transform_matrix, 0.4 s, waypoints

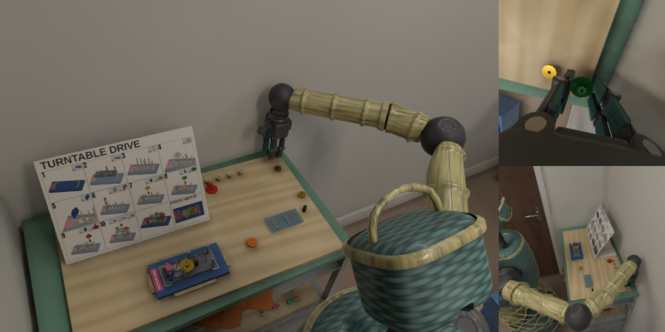R 851 -193 59, 0 1 -100, 100 5 0, 35. Camera -80 359 1059, 63 -32 -71, -37 -92 8
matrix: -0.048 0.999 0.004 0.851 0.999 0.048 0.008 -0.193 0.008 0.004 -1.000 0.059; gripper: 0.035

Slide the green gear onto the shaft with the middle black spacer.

matrix: 0.103 0.995 0.004 0.751 0.995 -0.103 0.000 -0.080 0.001 0.004 -1.000 0.090; gripper: 0.032
